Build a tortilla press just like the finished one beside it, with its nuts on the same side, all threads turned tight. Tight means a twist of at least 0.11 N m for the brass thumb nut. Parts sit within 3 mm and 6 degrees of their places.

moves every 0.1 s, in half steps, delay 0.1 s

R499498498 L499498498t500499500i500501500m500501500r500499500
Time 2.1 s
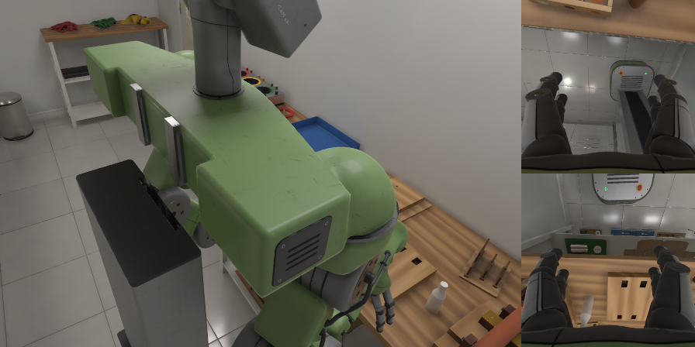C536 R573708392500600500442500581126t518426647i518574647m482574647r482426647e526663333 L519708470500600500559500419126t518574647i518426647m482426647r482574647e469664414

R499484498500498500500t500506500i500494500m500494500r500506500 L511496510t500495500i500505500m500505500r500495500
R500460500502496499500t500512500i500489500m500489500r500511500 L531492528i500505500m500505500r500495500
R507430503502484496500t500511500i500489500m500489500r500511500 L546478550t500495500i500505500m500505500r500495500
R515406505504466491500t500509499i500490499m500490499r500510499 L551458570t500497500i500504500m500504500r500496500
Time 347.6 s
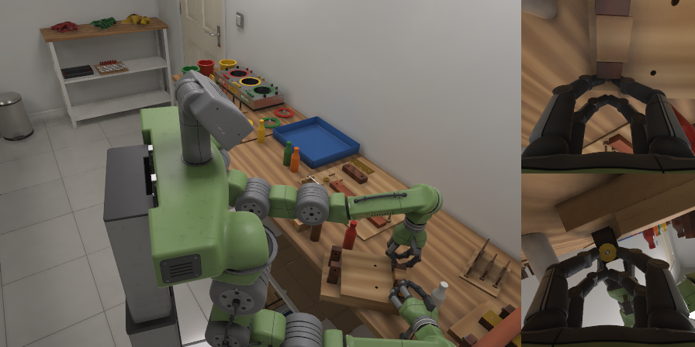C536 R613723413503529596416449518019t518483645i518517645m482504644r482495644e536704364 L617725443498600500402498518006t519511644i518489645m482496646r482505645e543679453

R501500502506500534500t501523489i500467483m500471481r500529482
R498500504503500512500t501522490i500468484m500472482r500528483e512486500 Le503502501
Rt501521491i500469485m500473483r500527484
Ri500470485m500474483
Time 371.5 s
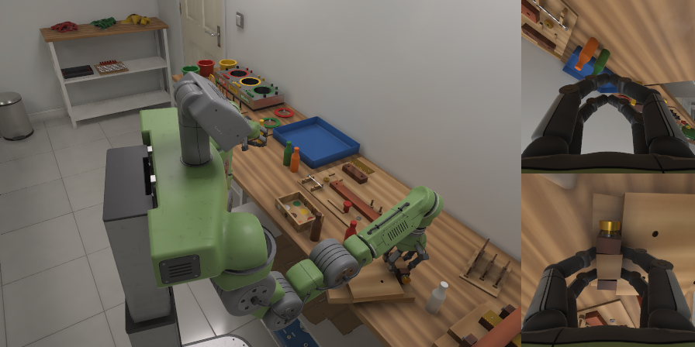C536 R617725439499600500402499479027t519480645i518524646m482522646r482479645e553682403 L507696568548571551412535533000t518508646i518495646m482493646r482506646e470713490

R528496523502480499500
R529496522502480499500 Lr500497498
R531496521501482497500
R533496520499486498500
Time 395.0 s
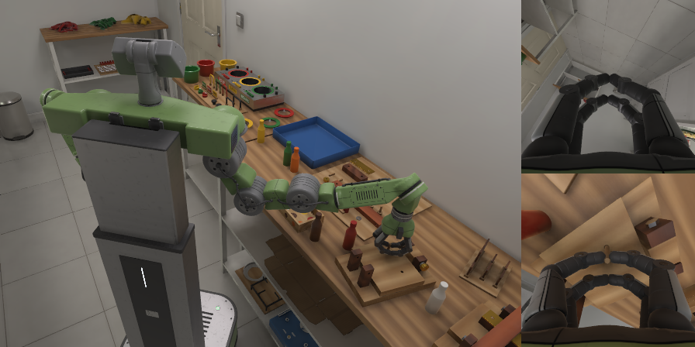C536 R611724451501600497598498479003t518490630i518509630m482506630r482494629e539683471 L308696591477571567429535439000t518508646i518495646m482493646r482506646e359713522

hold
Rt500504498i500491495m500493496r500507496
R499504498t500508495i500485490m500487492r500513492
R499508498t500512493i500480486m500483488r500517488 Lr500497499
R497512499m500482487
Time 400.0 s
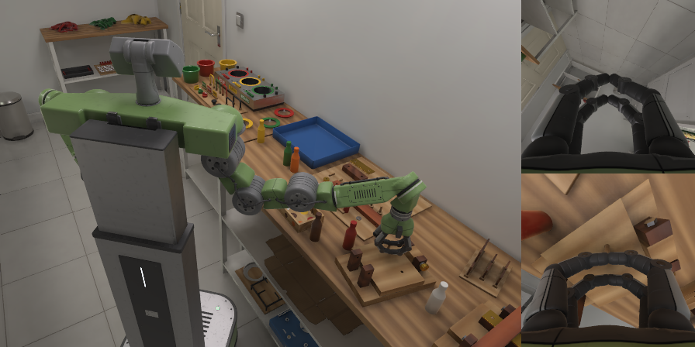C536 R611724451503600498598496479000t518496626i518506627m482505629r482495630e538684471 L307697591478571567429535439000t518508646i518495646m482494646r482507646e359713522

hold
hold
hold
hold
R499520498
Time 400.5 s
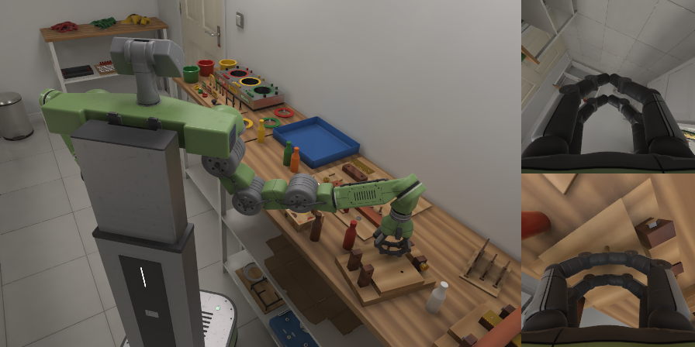C536 R611725451503600498598497479000t518496627i518506627m482505629r482495630e538684471 L307697591478571567429535439000t518508646i518495646m482494646r482507646e359713522

R499508498
R499500498
R498494497t500523480i500465465
R496494498
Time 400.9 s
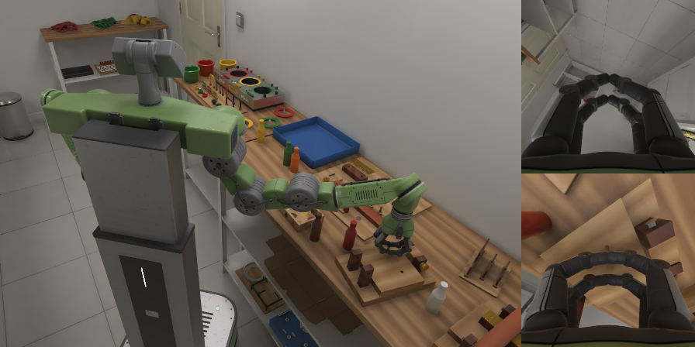C536 R611724451501600498598498479000t518495629i518505629m482505629r482495630e538682471 L308696591477571567429535439000t518508646i518495646m482494646r482507646e359713522

R497494499
Ri500465463
hold
hold
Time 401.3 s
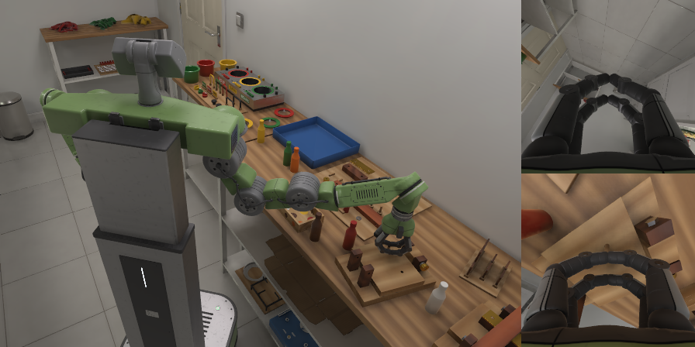C536 R611723451501600497598499479000t519496629i518505630m482505629r482495630e539682471 L308696591477571567429535439000t518508646i518495646m482494646r482507646e359713522

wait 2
R500500500t500522480i500467466m500468467r500533466
Rt500519483i500470471m500471472r500529472
Rt500515487i500474478m500475478r500525478
Rt500511490i500479483m500480483r500520483
Rt500507493i500485488m500486488r500515488
R497494499t500505495i500489491m500489491r500511491
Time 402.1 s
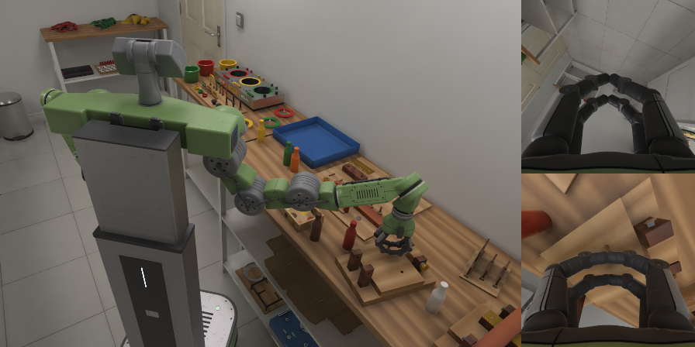C536 R611724451501600497598499479000t519494629i518504629m482505629r482495629e539682471 L308696591477571567429535439000t518508646i518495646m482494646r482507646e359713522

R499478503t500499497i500496494m500496494r500504494
R501462513500496500500t500490501i500510500m500509500r500491500
R510458548500480500500t500483502i500520502m500518502r500482502
R517464583501466502500t500484503m500518503r500482503
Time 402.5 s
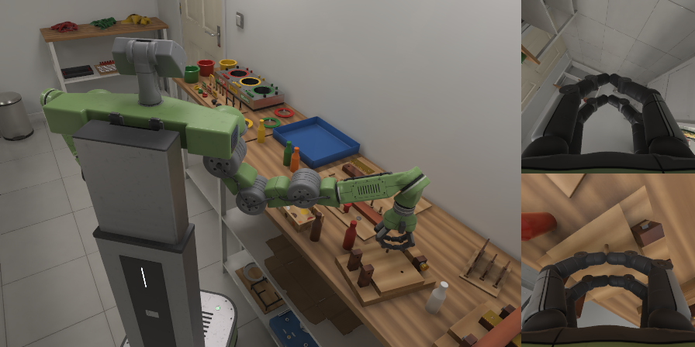C536 R612718455501600497599498485011t519485629i518512628m482512628r482488629e540677473 L308696591477571567429535439000t518508646i518495646m482494646r482507646e359713522

R522478608501460502500t500492502i500512502m500512502r500489502
R526492617501456502500t500499501i500504501m500504501e522494552
R528502618501454502500i500500501m500500501r500501500e526506552 Le498500501
R527508616503454501500t500502500i500498500m500498500
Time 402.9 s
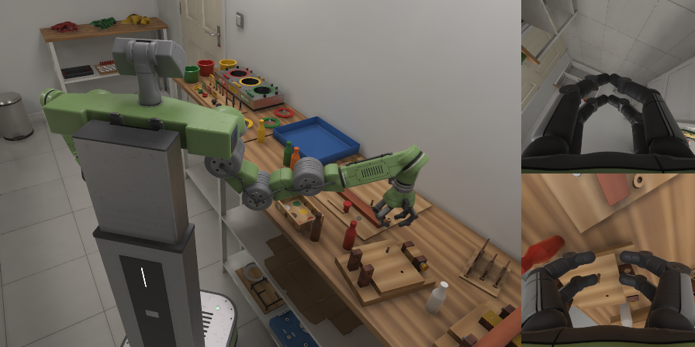C536 R618715479500600498599500517030t519477631i518523631m482523631r482477630e544675484 L308696591477571567429535439000t518508646i518495646m482494646r482507646e359713522

R525516613503456501500m500498500r500502500
R522524608503458501500t500502500i500498500m500498500
R519532591502464499500
R517538571503472498500i500499500m500499500r500501500
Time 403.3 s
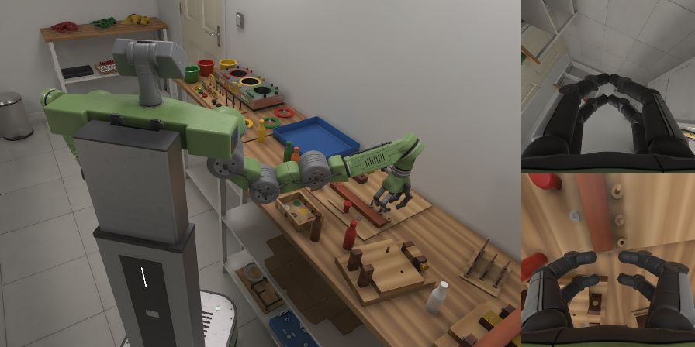C536 R623720502499600499589501546026t519479631i518521631m482521631r482479630e549677495 L308696591477571567429535439000t518508646i518495646m482494646r482507646e359713522

R509536543502484499500i500499500m500499500r500501500
R504528519502492499500t500501500
R498516504i500499500m500499500r500501500
Ri500499500m500499500
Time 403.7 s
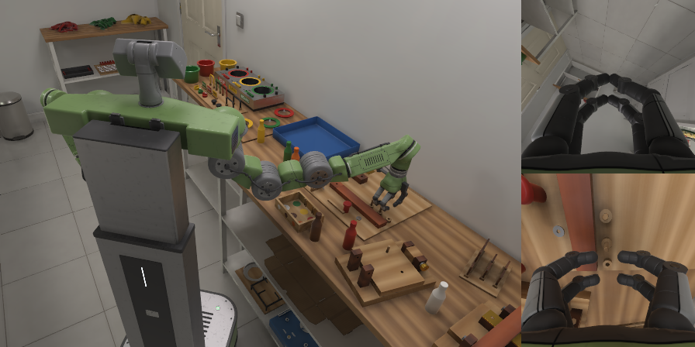C536 R625727508499600500584501553024t519480631i518520631m482520631r482480630e551680497 L308696591477571567429535439000t518508646i518495646m482494646r482507646e359713522

hold
R499496498
hold
hold
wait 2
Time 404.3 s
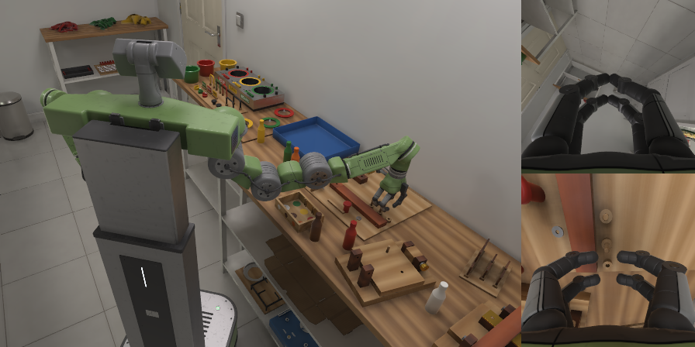C536 R625727508500600500585500553023t519480631i518519631m482519630r482480630e550680497 L308696591477571567429535439000t518508646i518495646m482494646r482507646e359713522

hold
Lt500497499
R496496498
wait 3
R496514498
R496532498
R496536498
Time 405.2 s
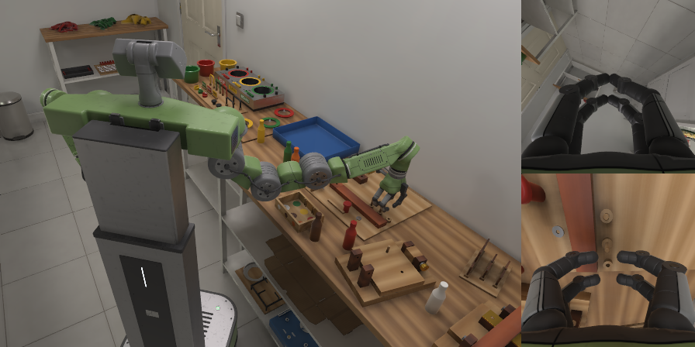C536 R625729508500600500585500553023t519480631i518519631m482519630r482480630e550683497 L308696591477571567429535439000t518508646i518495646m482494646r482507646e359713522

R496526498
hold
R496502498
hold
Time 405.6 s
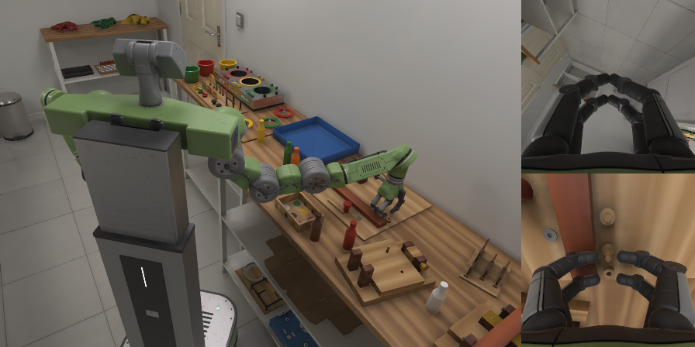C536 R624734508500600500585500553023t519480631i518519631m482519630r482480630e549685497 L308696591477571567429535439000t518508646i518495646m482494646r482507646e359713522

Rt500504500i500495500m500495500r500505500
hold
Rt500504500i500495500m500495500
Rt500503500i500495500m500495500r500505500 Lt500498498
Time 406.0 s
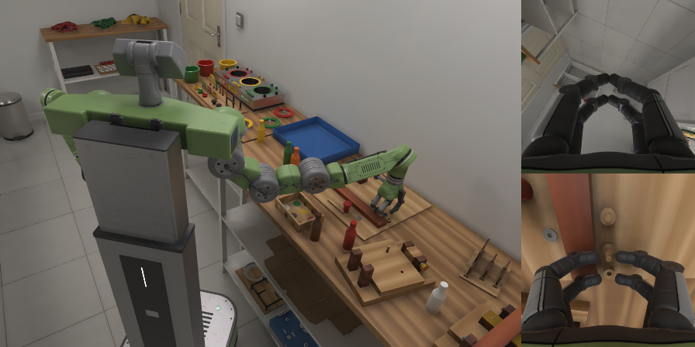C536 R624734508500600500585500553016t519484631i518515631m482516631r482484630e549685497 L308696591477571567429535439000t518508646i518495646m482494646r482507646e359713522

Rt500503500i500495500m500495500r500505500 Lt500498498
Rt500503500i500495500m500495500 Lt500498499
Rt500504500i500495500m500495500r500505500
Rt500504500i500495500m500495500r500505500
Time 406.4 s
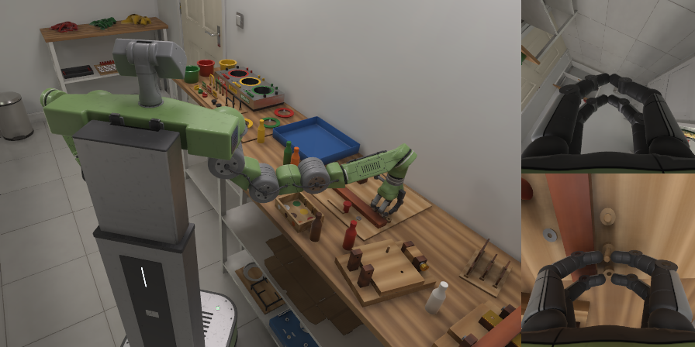C536 R624734508500600500585500553007t519487631i518510631m482510631r482489630e549685497 L308696591477571567429535439000t518508646i518495646m482494646r482507646e359713522

Rt500499500i500500499m500495500r500505500
Rt500500499i500498499m500498500r500502500
Rt499503498i500495497m500498498r500502498
Rt500506497i500492496m500495496r500505496
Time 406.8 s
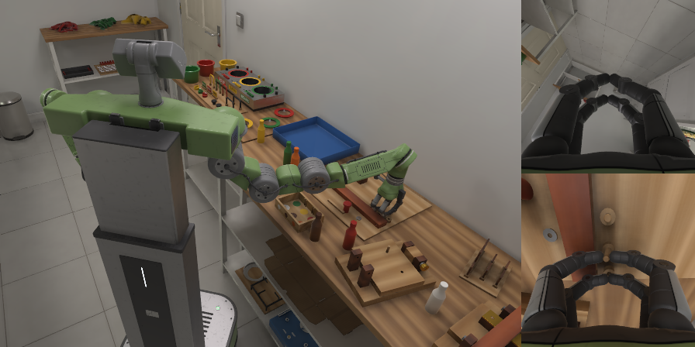C536 R624734508500600500585500553006t519488631i518509631m482507631r482493631e549685497 L308696591477571567429535439000t518508646i518495646m482494646r482507646e359713522

hold
Rm500495497
hold
hold
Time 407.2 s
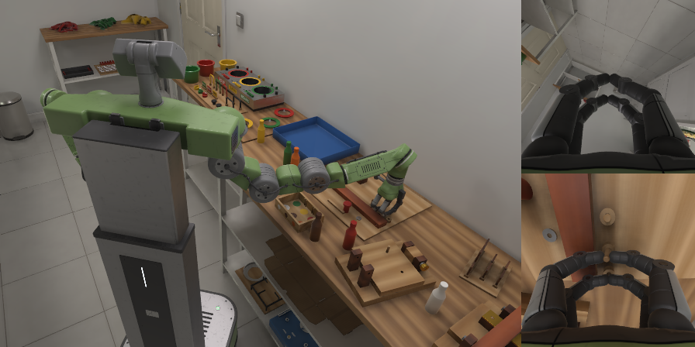C536 R624734508500600500585500553004t519489630i518509631m482506630r482494629e549685497 L308696591477571567429535439000t518508646i518495646m482494646r482507646e359713522

R497486499
R497476499
R499472498
R498478497
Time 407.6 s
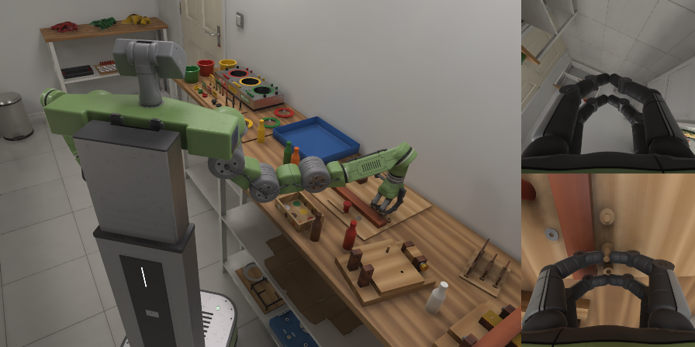C536 R624731508500600500585500553004t519489630i518509631m482506630r482494629e550683497 L308696591477571567429535439000t518508646i518495646m482494646r482507646e359713522

R499486498
R497494499
hold
hold
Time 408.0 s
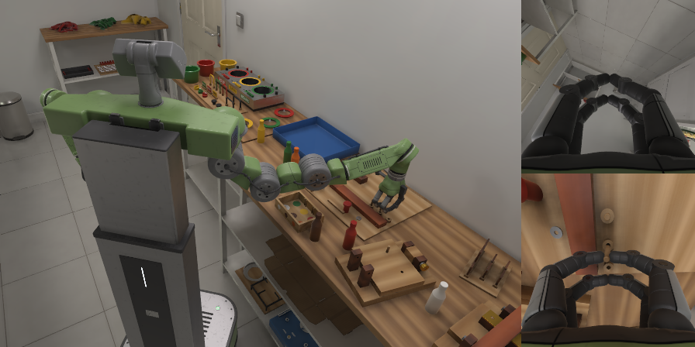C536 R624729508500600500585500553003t519489630i518509631m482506630r482494629e550682497 L308696591477571567429535439000t518508646i518495646m482494646r482507646e359713522

R496476481500504500500
R494454459500512500500
R491446422500522500500
R486452387500532500500
